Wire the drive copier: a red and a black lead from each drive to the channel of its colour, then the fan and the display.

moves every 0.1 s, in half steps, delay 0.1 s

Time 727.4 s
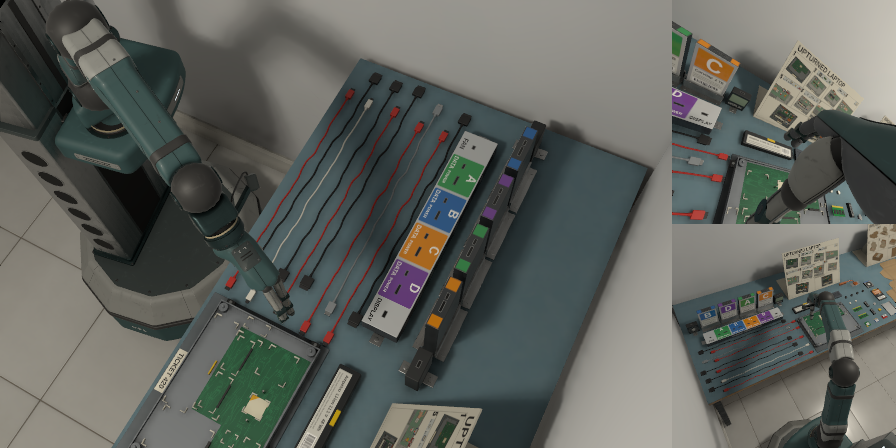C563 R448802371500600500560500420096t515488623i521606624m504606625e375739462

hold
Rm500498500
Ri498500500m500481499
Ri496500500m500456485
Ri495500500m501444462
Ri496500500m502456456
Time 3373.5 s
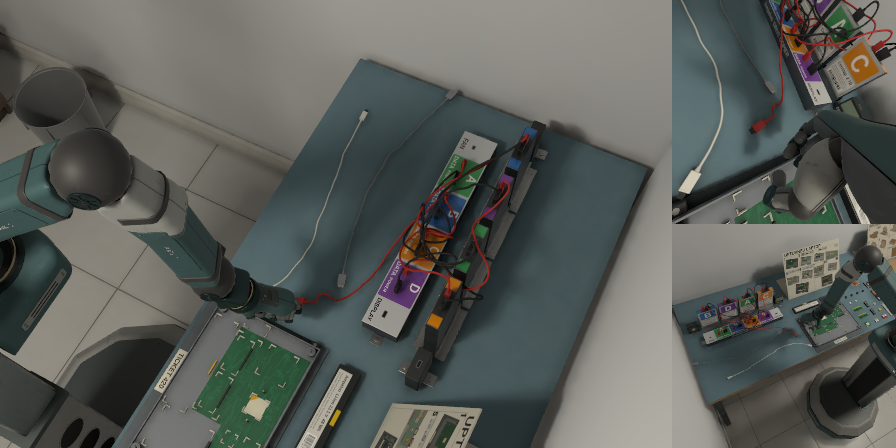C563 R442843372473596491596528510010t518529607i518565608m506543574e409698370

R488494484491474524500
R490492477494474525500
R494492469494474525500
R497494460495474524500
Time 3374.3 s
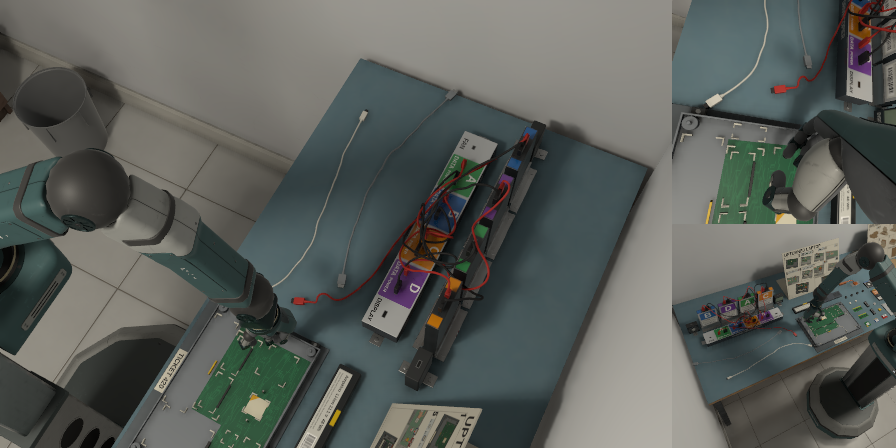C563 R439839354449580469569559541011t518528607i518565608m506543574e409701361

R501490417507474522500
R496488418510474523500
R493486418511474522500
R492484419514472519500
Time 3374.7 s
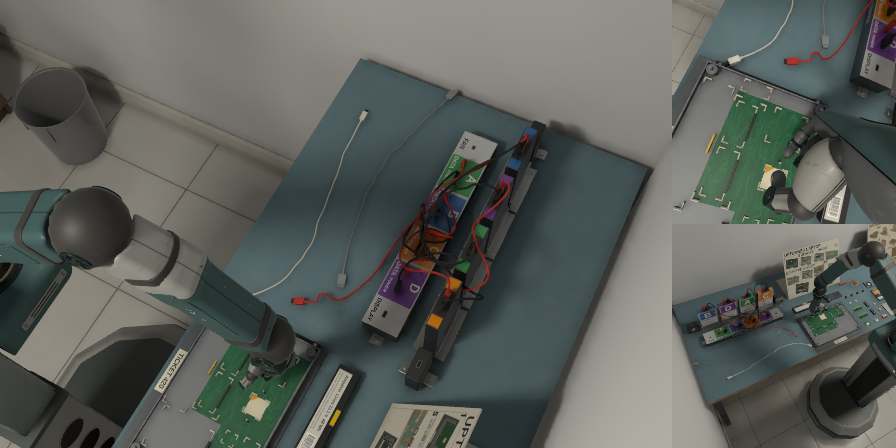C563 R438837335443574463549566557011t518528607i518565608m506543574e409705350

R487480420516474518500
R486480428518476517500
R491488457512486509500
R499496488
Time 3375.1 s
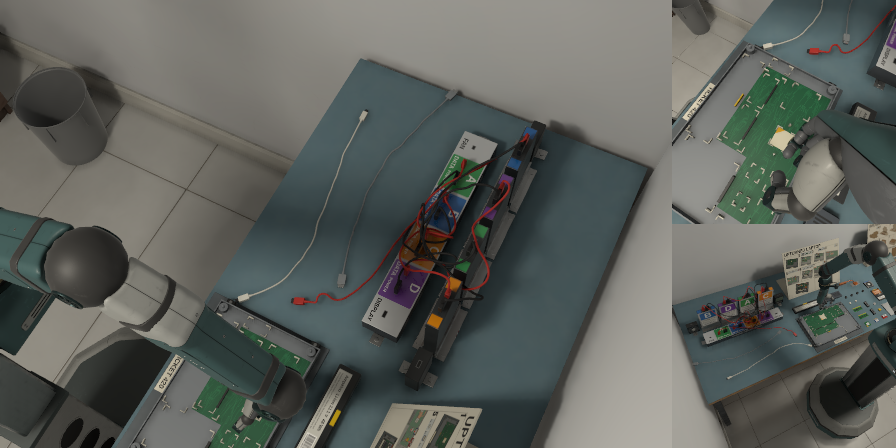C563 R435833320442572462532563571011t518528607i518565608m506543574e408710341

hold
R502500506500500500500
R501500502 B501500500
B506500500
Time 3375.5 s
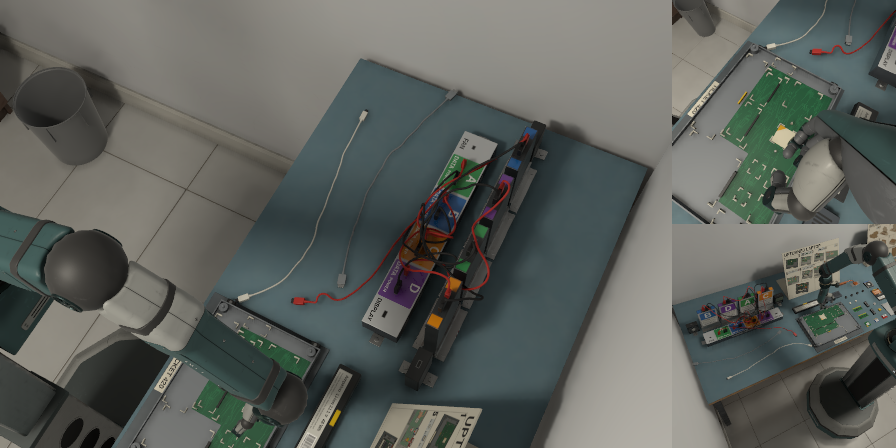C563 R435833320442572462532563571011t518528607i518565608m506543574e408710341

B517500500
B529500500
B541500500
B550500500
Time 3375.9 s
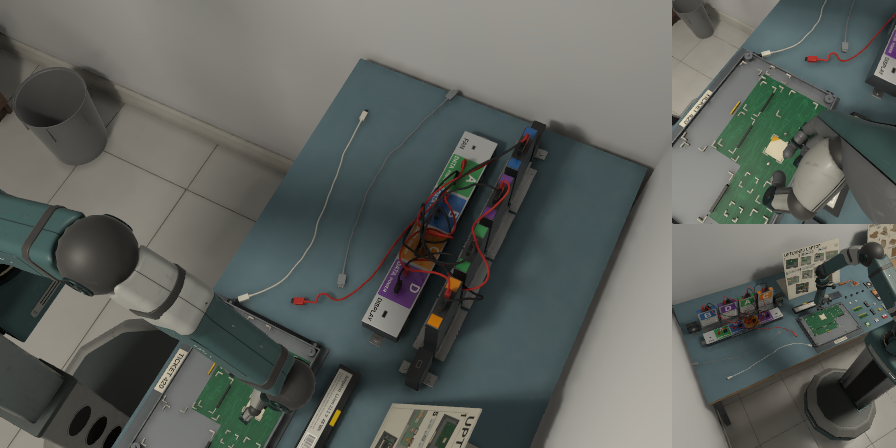C563 R440833330442572462532563571011t518528607i518565608m506543574e413710351

B558500501
B563500501
B566500500
B566500500
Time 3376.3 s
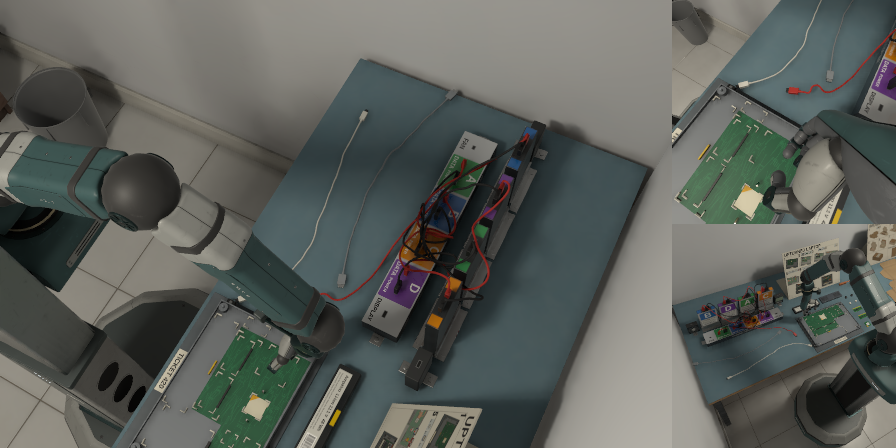C563 R453833354442572462532563571011t518528607i518565608m506543574e425710374

B564500500
B560500501
B554500501
B545500500
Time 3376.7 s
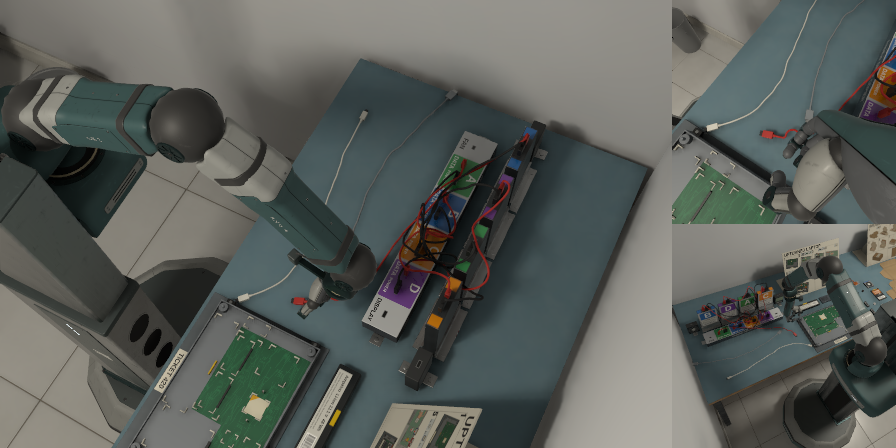C563 R465833377442572462532563571011t518528607i518565608m506543574e437710397

B534500500
B523500500
B511500500
B507500495
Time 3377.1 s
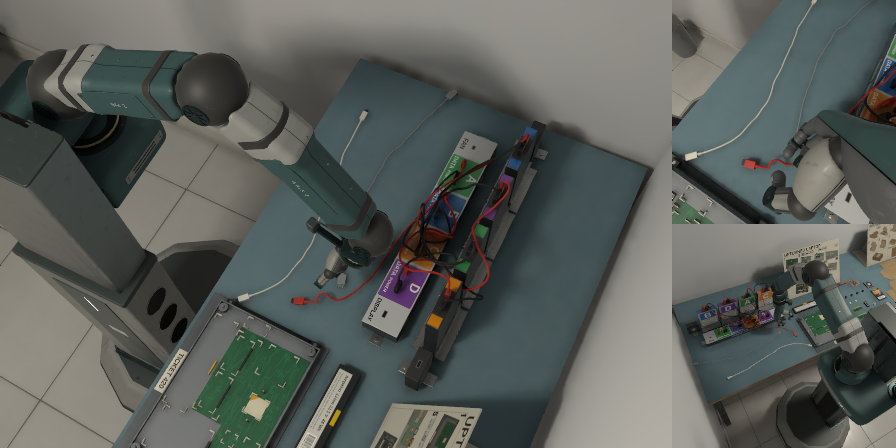C563 R470833387442572462532563571011t518528607i518565608m506543574e442710407

B515500486
B529499473
B542499462
B551498453
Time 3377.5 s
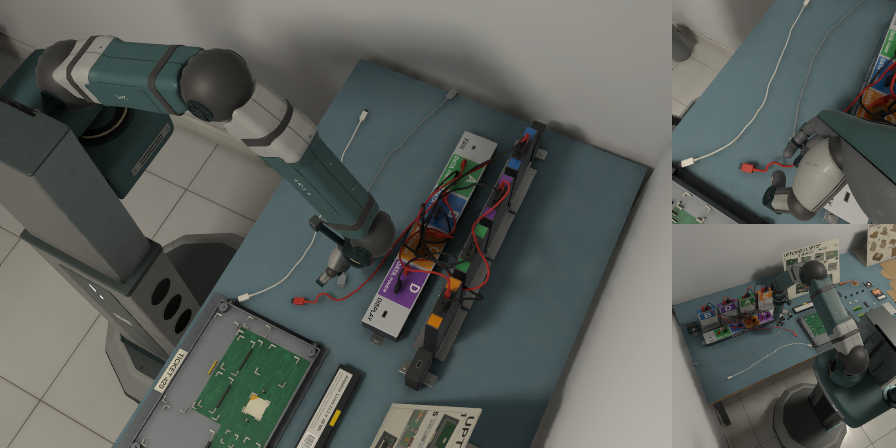C563 R471833389439572466537563568011t518528607i518565608m506543574e446710411

R500500500 B558497447
R499500499 B563497442
B565497443
B563497443
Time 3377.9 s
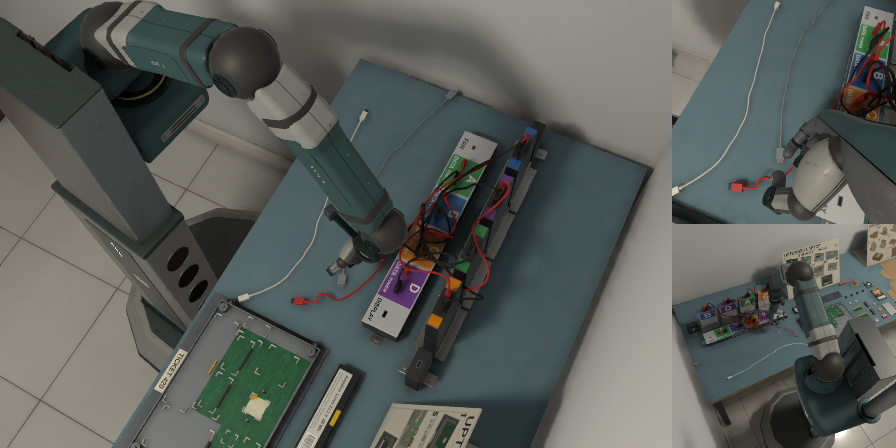C563 R478833394435572477547563561011t518528607i518565608m506543574e456709420

B558497446
B550497454
B540498464
B529499476
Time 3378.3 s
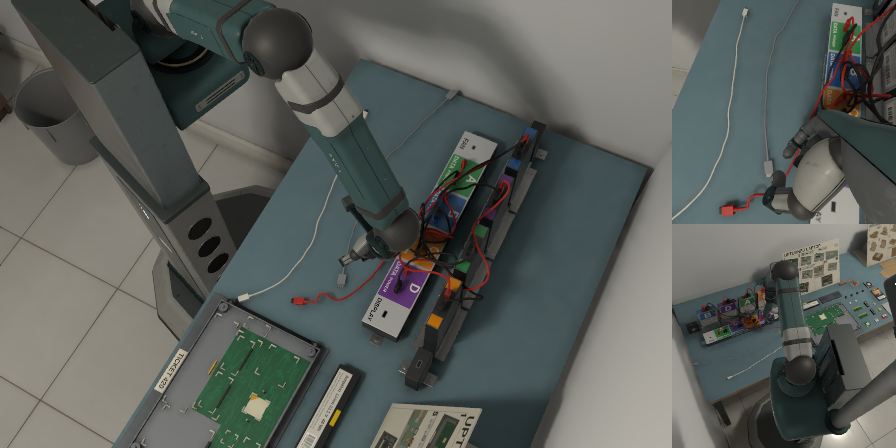C563 R483833397432572486556563554011t518528607i518565608m506543574e465709426

B516499487
R500500500
hold
hold
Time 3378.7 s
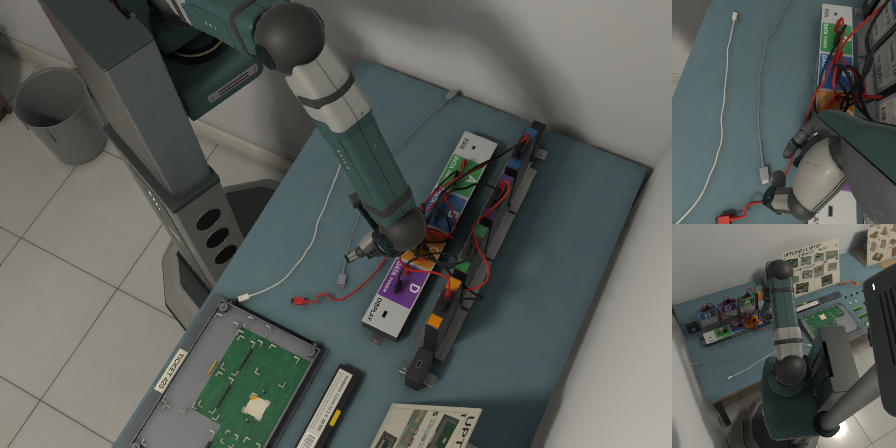C563 R485833398432572488557563553011t518528607i518565608m506543574e468710427

hold
hold
R489510487510490503500 B500500500
R477518472520480505500
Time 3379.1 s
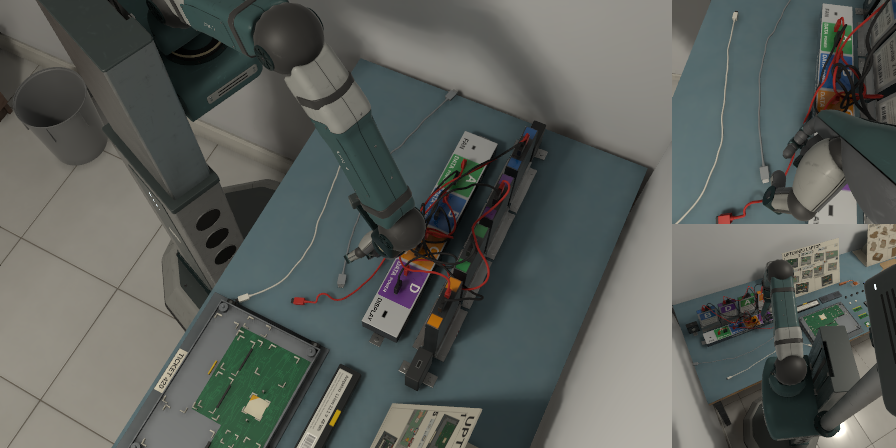C563 R484833397431572488555562556011t518528607i518565608m506543574e467711426

R470524468526476506500
R472522472527476505500
R472522477527478502500
R472522477528478500500
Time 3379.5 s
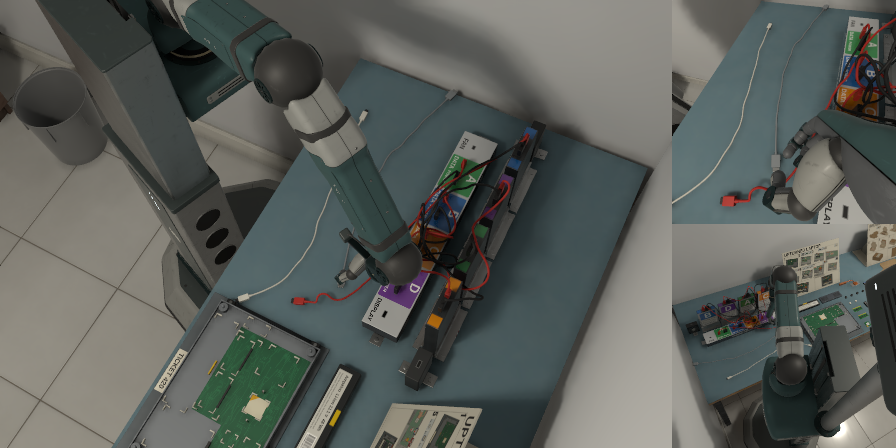C563 R477838390431572490542550576011t518528607i518565608m506543574e466723419

R471520478529478498500
R471518483529480498500
R471518486529482498500
R470518487530482497500
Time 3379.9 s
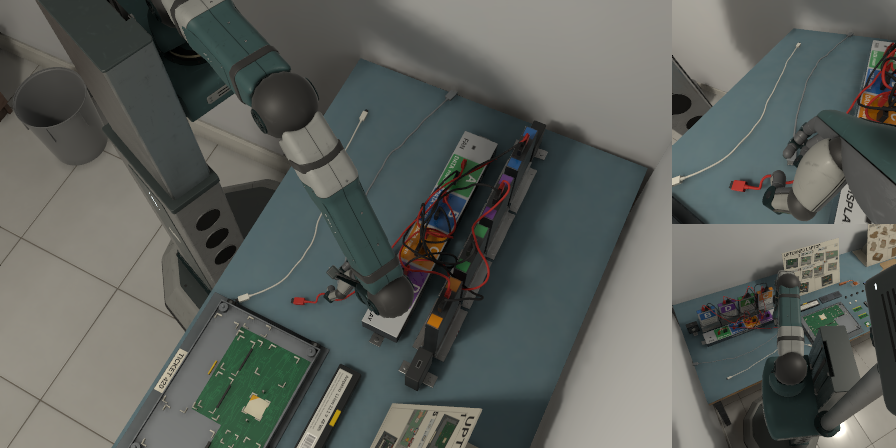C563 R471842386433575496530532590011t518528607i518565608m506543574e463736414

R469518489531482495500
R468516491530484492500
R467516492530486492500
R471514494528486491500
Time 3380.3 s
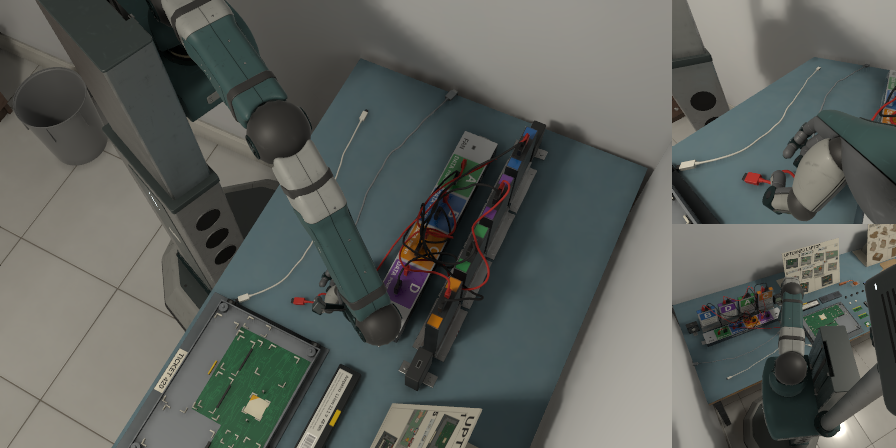C563 R464846384438578506520509598011t518528607i518565608m506543574e458748411

R483508497517492494500
hold
hold
R501500503500500500500
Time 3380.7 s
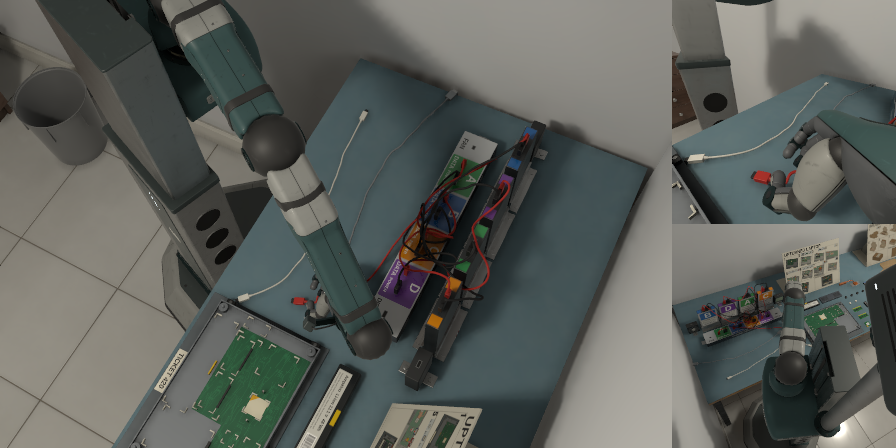C563 R462847384439579510516500599011t518528607i518565608m506543574e457752410

hold
R497504501
R485524503499500497500
R469546505500502493500
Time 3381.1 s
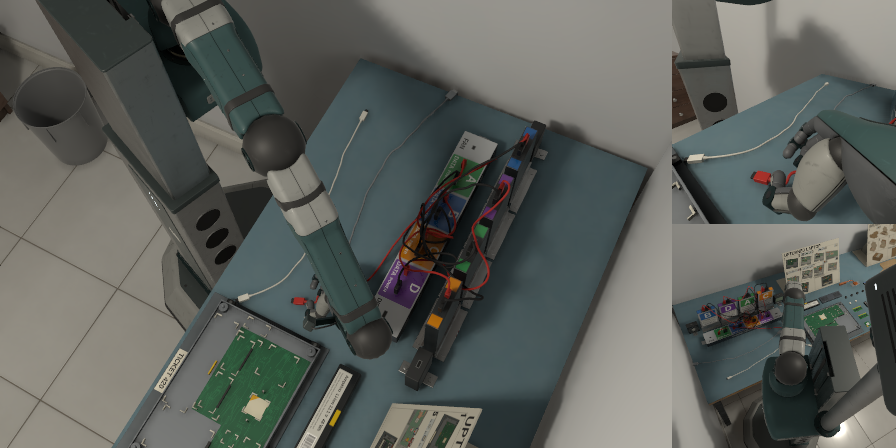C563 R460849384440580510516500599011t518528607i518565608m506543574e456753410

R466550506500502493500
R476538505499500495500
R486520504
R496506502499500497500
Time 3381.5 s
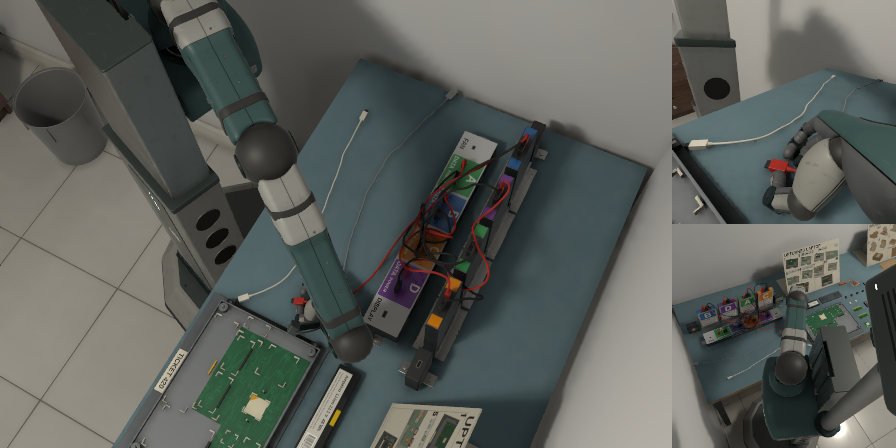C563 R455857385444582510518500598011t518528607i518565608m506543574e453756409

R500500500
R500500500500500500500t500505500i501495500
R500500500
Ri501495500
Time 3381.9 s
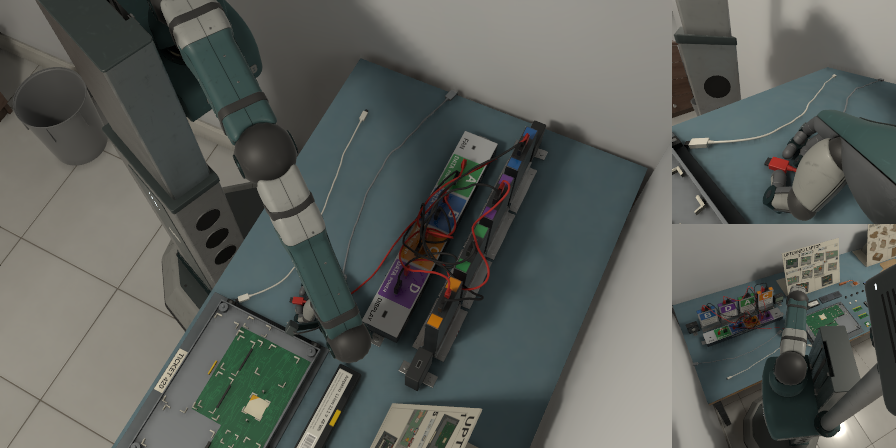C563 R455858385444582510517500598006t518531607i518562608m506543574e453755409

Ri500495500
Rt500502500i500495500
Rt500499499i500498499
Rt500504497i501495496m500500497
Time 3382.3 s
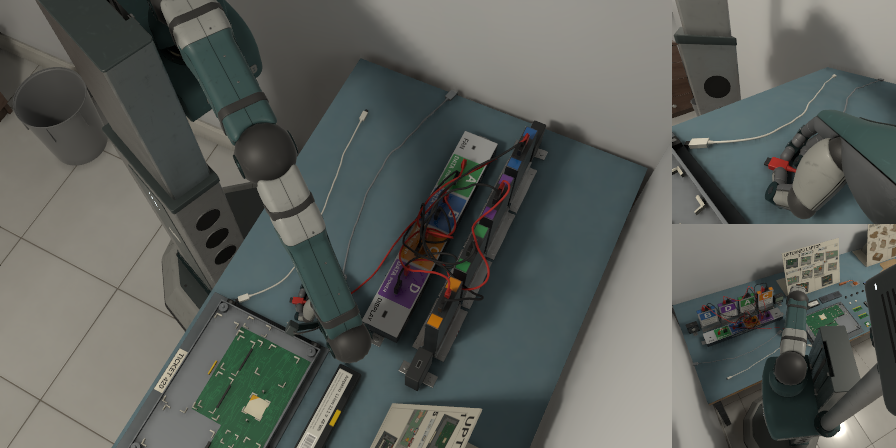C563 R455857385444582510517500598003t518532607i518559609m506543574e453755409

Rt501508495i502491494
Rt501511494i502489494m500500497
Rt501511495m500500497
Rm500500497
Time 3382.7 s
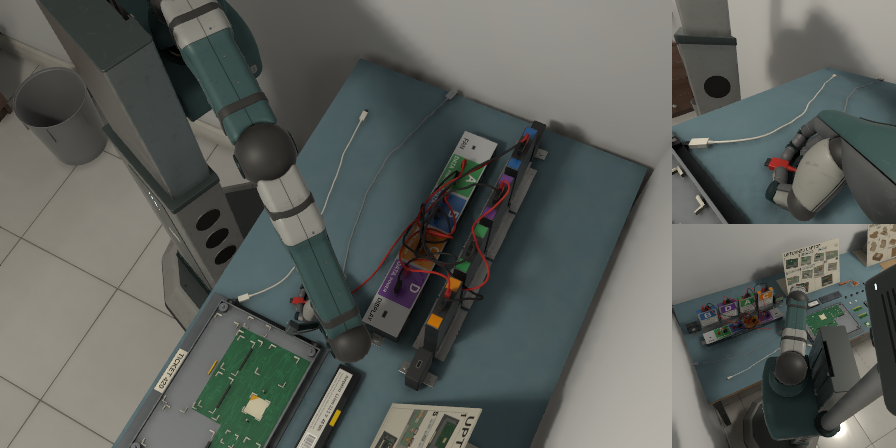C563 R455857385444582510517500598002t518533606i518558608m507544571e453755409

Ri502488494m500500497
Rm500500497
hold
Rt501511494m500500497
hold
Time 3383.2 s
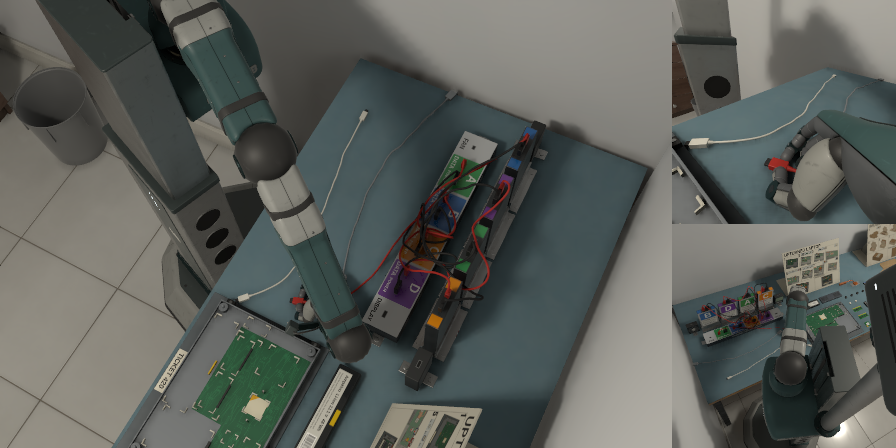C563 R455857385444582510517500598002t518533606i518558608m507544566e453755409

Rm500500497
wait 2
R502492501m500501499
R503484502
R506480501
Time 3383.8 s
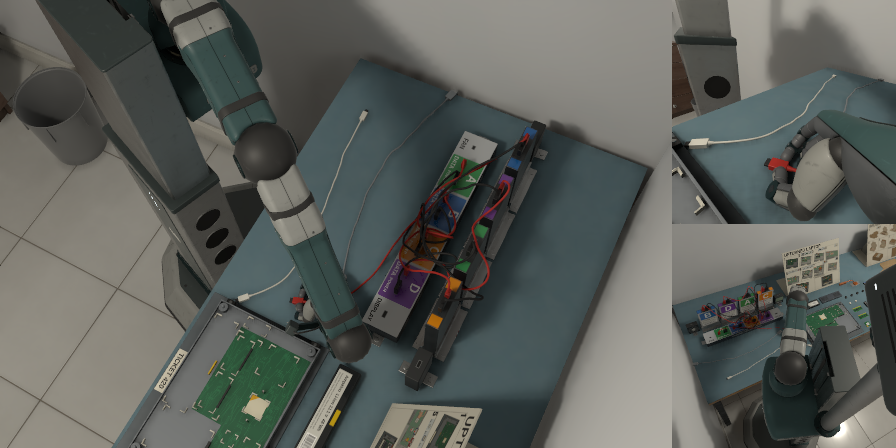C563 R455856385444582510517500599002t518533606i518558608m507544564e453753409

R504480500500500500500
R503480502
R503482502500500500500
R502488501
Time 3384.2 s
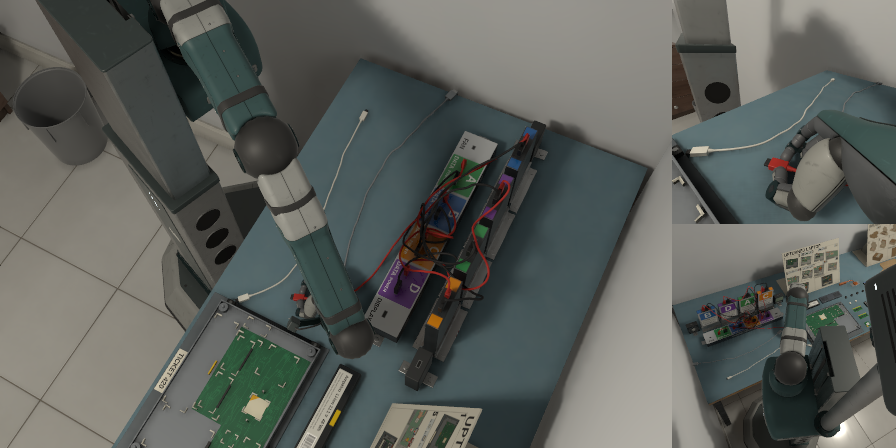C563 R456852386444582509517500599003t518533606i518558608m507545563e454749409

hold
hold
R500500500
R502498501497500501500
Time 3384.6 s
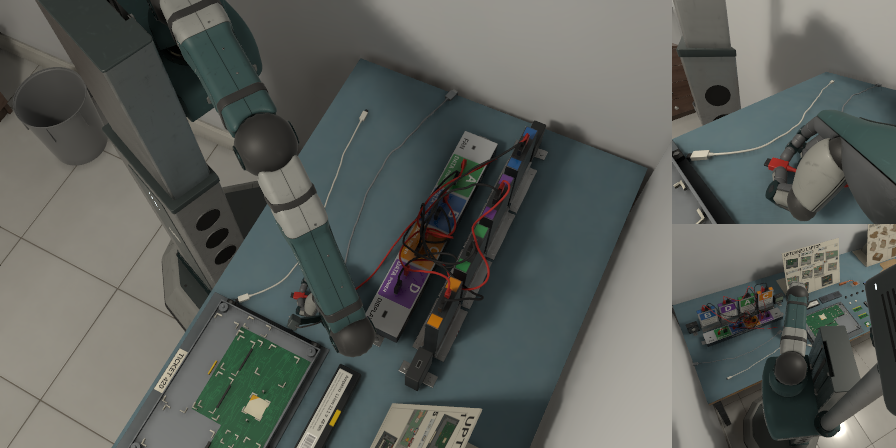C563 R456851386443582509517500599003t518533606i518558608m507545563e454749409

R508490510487504502500
R514480520474508501500
R516472528467510501500
R515468534466512499500
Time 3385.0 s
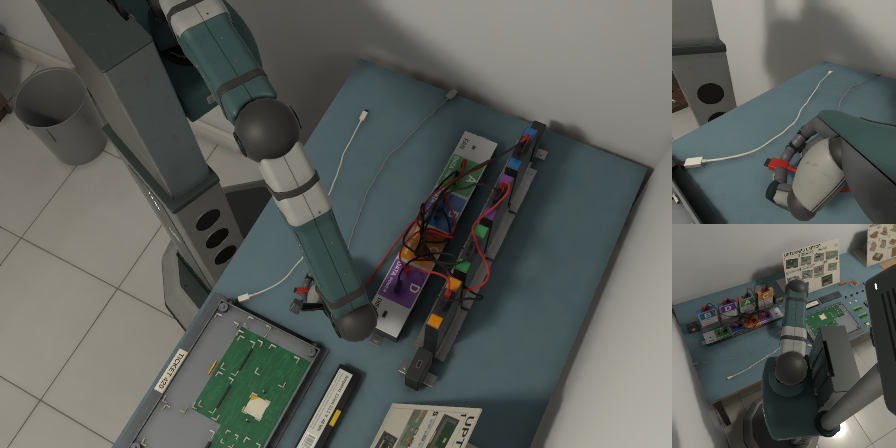C563 R459848389443582499521516596003t518533606i518558608m507545563e457734411

R512468535465510496500
R512468535466510494500
R512468535468510491500
R514470536468510488500
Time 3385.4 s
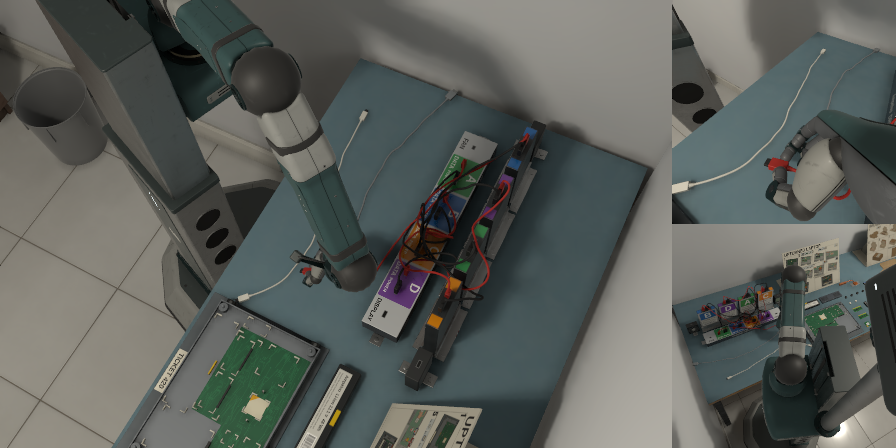C563 R462841396446582482529539587003t518533606i518558608m507545563e459714418

R514472536468510488500
R514474536469510486500
R514476536469510482500
R514476536470508480500
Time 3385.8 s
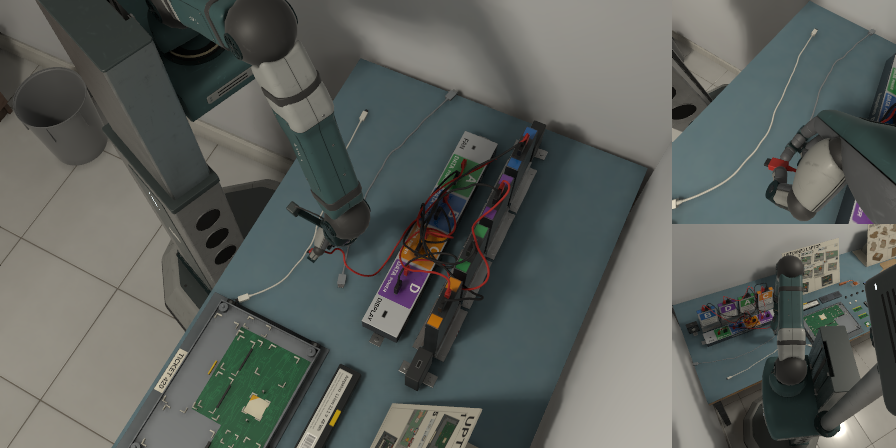C563 R466836404452581466541554573003t518533606i518558608m507545563e459698428

R514478536473506479500
R515480537474504478500
R517480538473500475500
R515480537476496477500
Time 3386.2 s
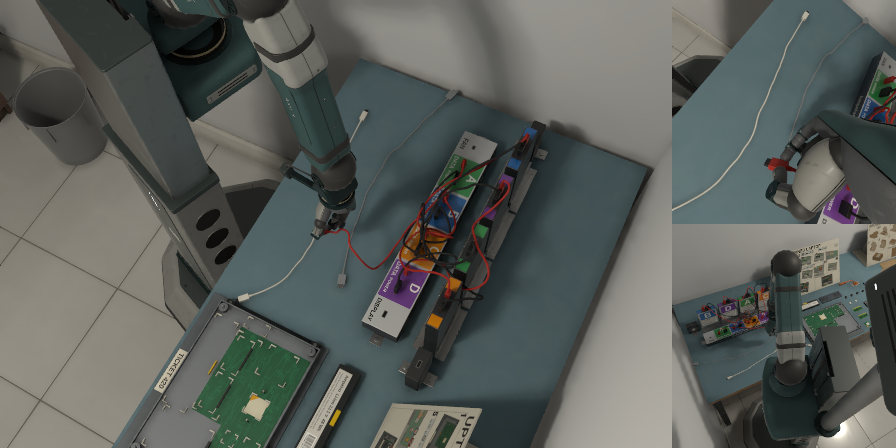C563 R470831411465579451552561560003t518533606i518558608m507545563e458688437

R509486524486496485500
hold
hold
hold
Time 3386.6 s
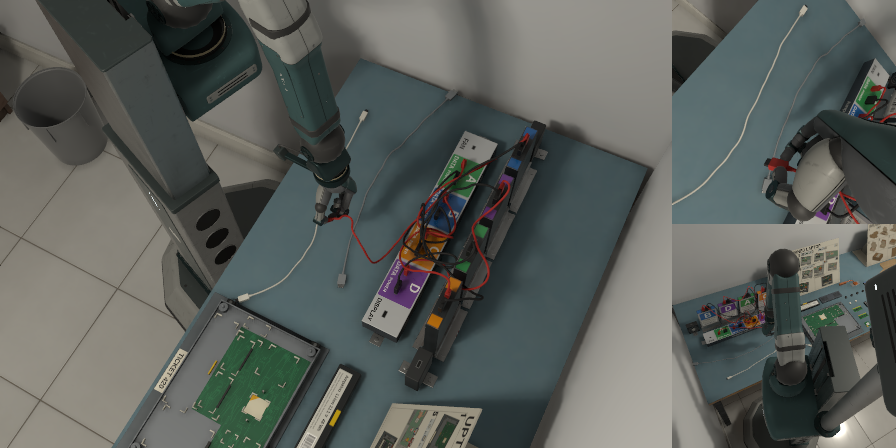C563 R472829414471578445555561557003t518533606i518558608m507545563e457685441

hold
B499500501
B493500506
B482500517
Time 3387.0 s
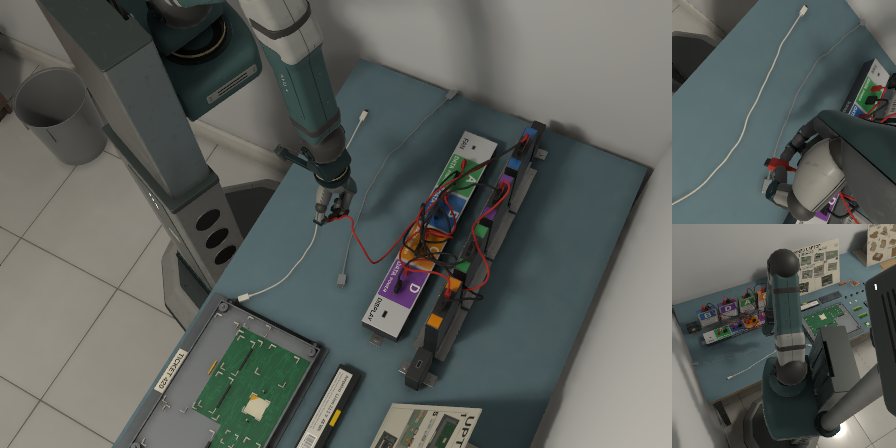C563 R472829414471578445555561557003t518533606i518558608m507545563e457685440

B468499530
R497500498 B456498541
R498500499 B446498548
R500500500 B440497553
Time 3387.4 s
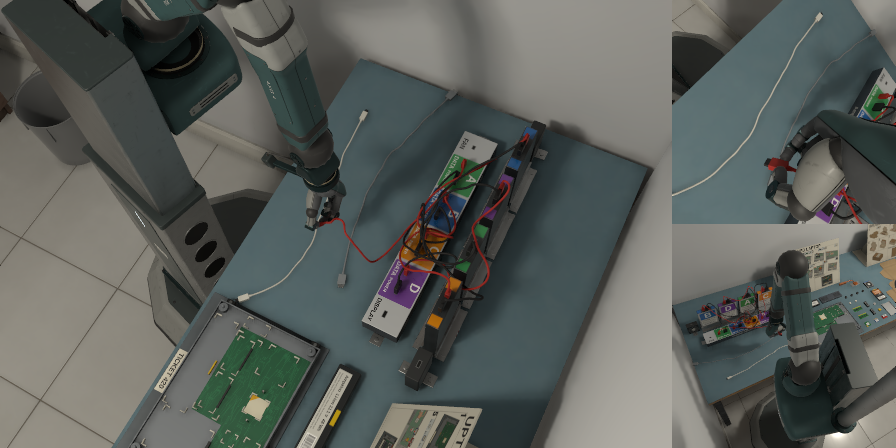C563 R465829410477578442548561563003t518533606i518558608m507545563e448685435

B437497558
B436496559
B439497556
B444497551
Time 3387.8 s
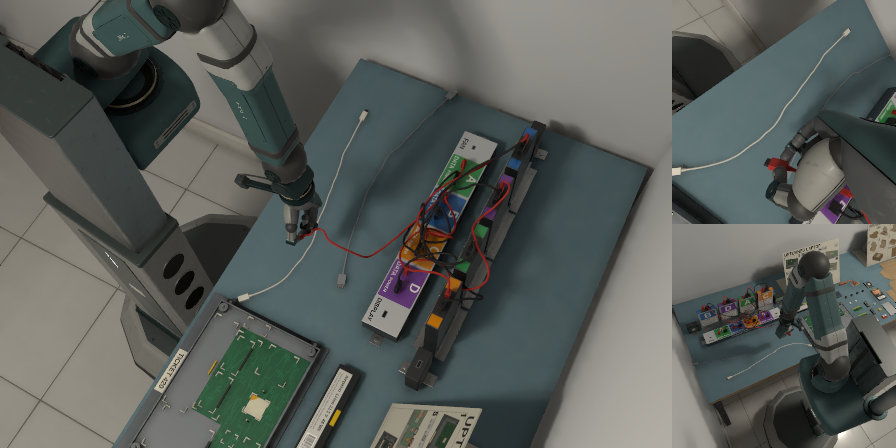C563 R456829403488578439536561571003t518533606i518558608m507545563e435685424

B453498542
B463499533
B476499521
R501500502 B490499511
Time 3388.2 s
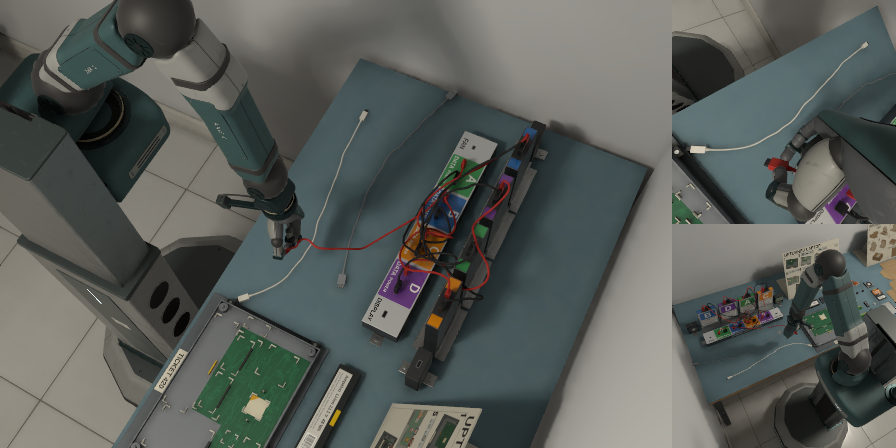C563 R451829397494578438529561574003t518533606i518558608m507545563e428685417

hold
hold
R500500500500500500500
hold
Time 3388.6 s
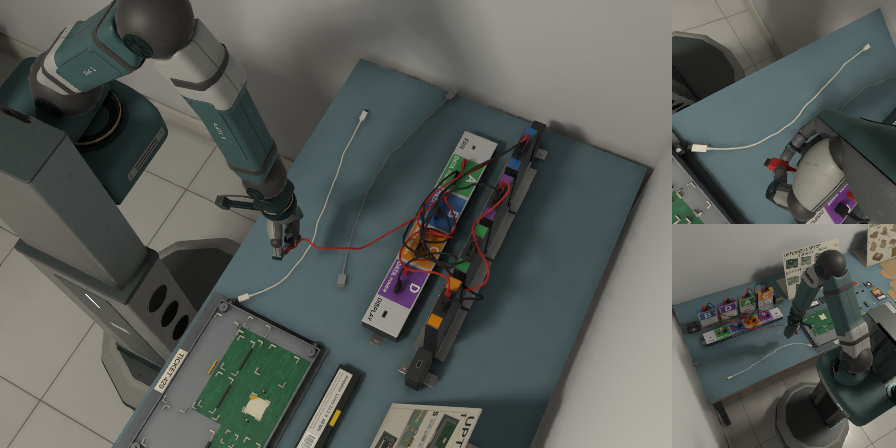C563 R451829397494578438528561574003t518533606i518558608m507545563e428685417

hold
hold
hold
hold
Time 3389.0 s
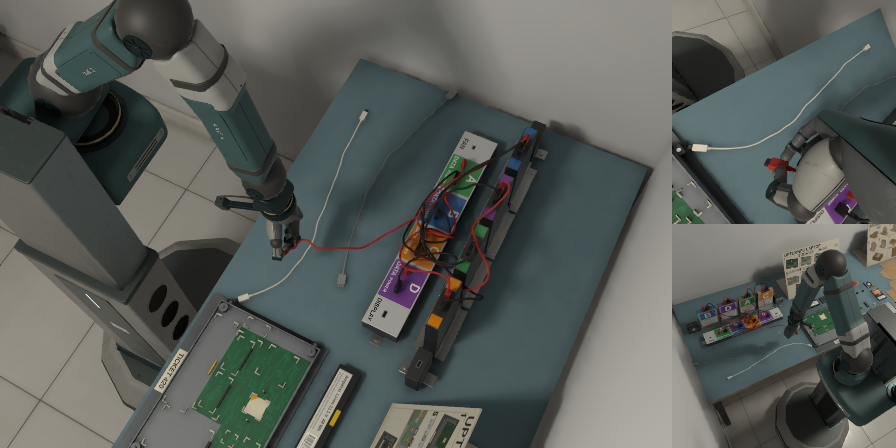C563 R451829397494578438528561574003t518533606i518558608m507545563e428685417

R510494513498502494500 B500500500
R520486527499502488500
R531478542497504482500
R538474554498504477500
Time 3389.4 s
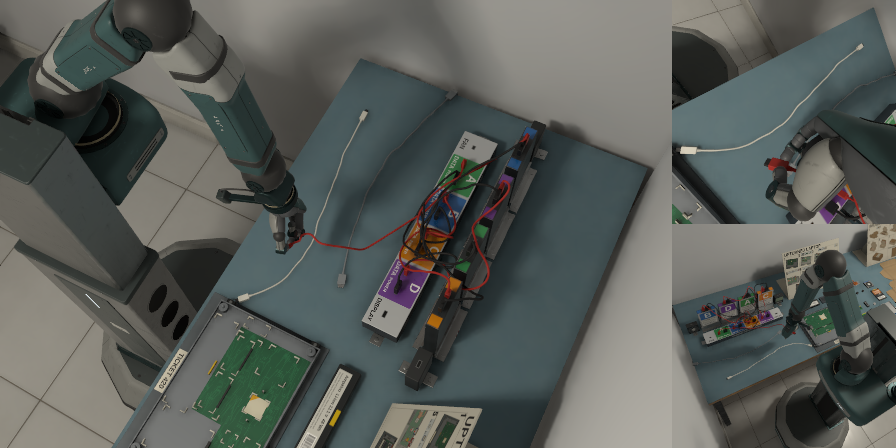C563 R455827402499577437534560573003t518533606i518558608m507545563e427683421

R549468569499502471500
R555466581499498466500
R558468589503494463500
R560472590504494462500
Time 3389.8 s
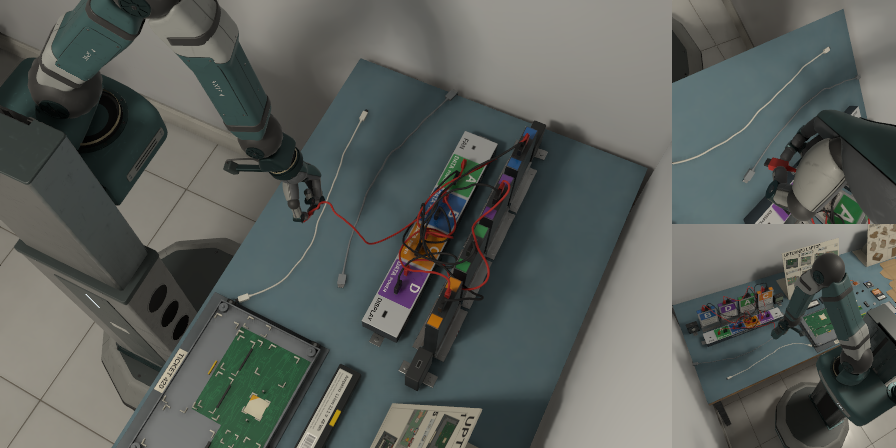C563 R467820418518576437547550573003t518533606i518558608m507545563e425679432

R560480590507494462500
R560486590510494463500
R560490590513494463500
R560494590515494464500
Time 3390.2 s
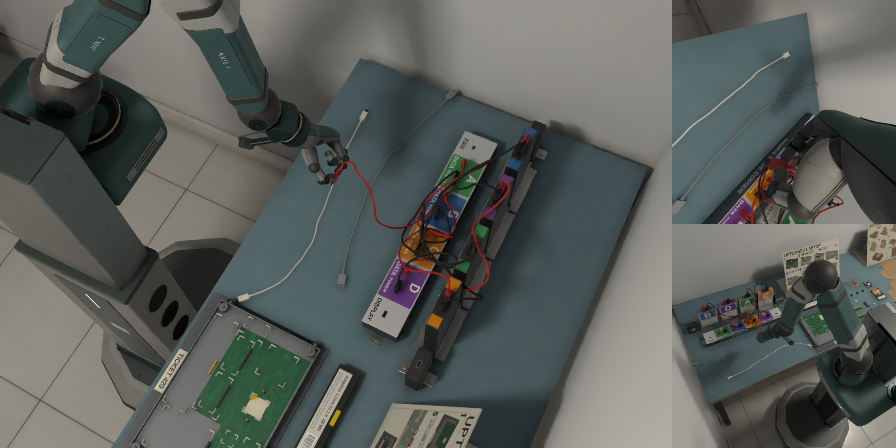C563 R481816436540572443555531578003t518533606i518558608m507545563e428681441

R558498591515492464500
R553502585515492466500
R533502555510494480500
R511502522504498492500
